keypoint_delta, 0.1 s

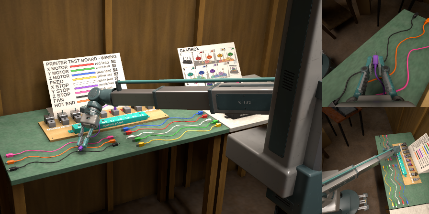R -302 850 1536, -21 66 -72, -96 0 27, 13. Base. Camera 1691, 2 40 92, 100 -4 0

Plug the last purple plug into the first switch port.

R535463515512525525536523511 B500500500
